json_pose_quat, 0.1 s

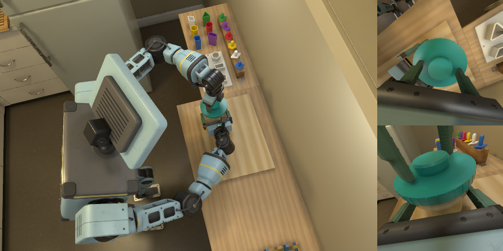R 524 241 61, -8 94 -32, 100 9 1, 110. L 525 254 138, 0 0 -100, 64 77 0, 76. Base. Camera 418 -425 1456, -2 41 -91, 99 -14 -8
{"right": {"position": [0.524, 0.241, 0.061], "rotation": [0.427, -0.549, -0.601, -0.394], "gripper": 0.110}, "left": {"position": [0.525, 0.254, 0.138], "rotation": [0.001, 0.339, 0.941, 0.000], "gripper": 0.076}, "base": [0.000, 0.000, 0.000]}

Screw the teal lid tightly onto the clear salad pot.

{"right": {"position": [0.526, 0.217, 0.065]}, "left": {"position": [0.523, 0.254, 0.158], "rotation": [0.012, 0.335, 0.942, 0.006]}}
